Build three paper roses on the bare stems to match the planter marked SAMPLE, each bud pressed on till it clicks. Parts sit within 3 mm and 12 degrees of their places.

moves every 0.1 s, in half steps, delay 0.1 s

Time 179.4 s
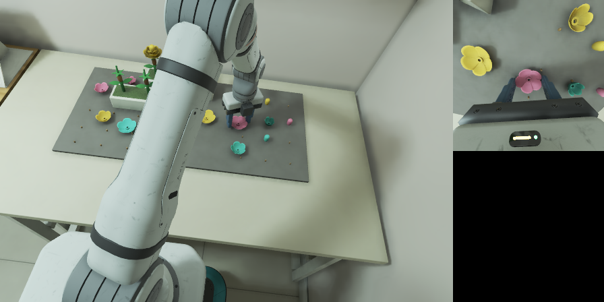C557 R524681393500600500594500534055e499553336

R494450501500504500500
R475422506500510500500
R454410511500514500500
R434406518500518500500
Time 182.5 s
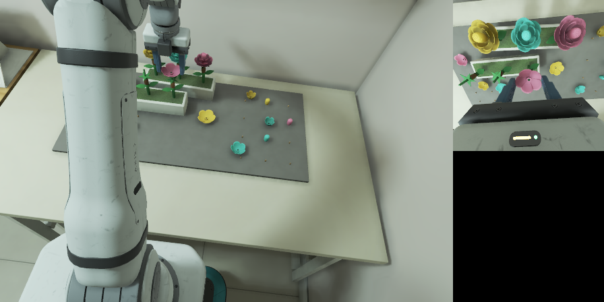C557 R471644408500600500600500492055e470539327

R500512500
R500512500
R500512498
R500512498
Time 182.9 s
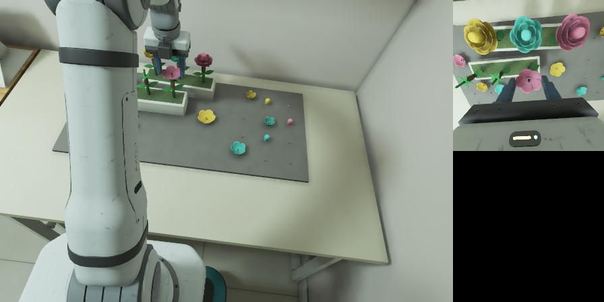C557 R471647408500600500600500492055e470540328

R500510500
R500508500
R500504500500500500510
hold
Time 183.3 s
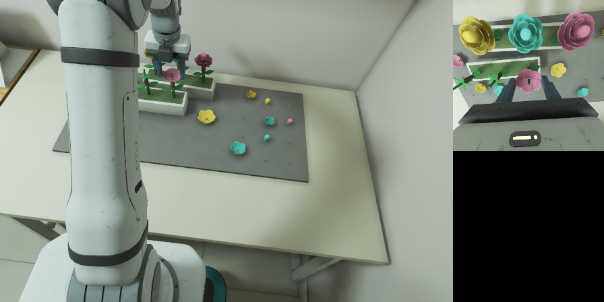C557 R471649408500600500600500492055e470541329

hold
hold
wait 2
R500476500
R493456495500498500504
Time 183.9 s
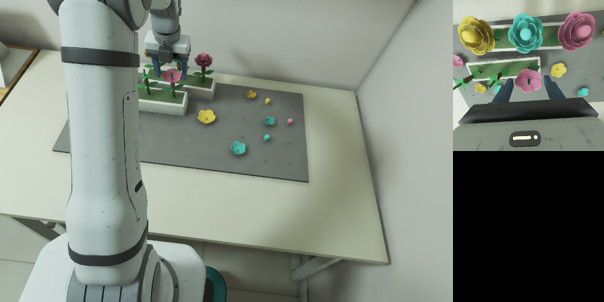C557 R471649408500600500600500492065e470541329

R466450474500490500500
R434466453500480500500
R412488438500472500500
R407512435500468500500
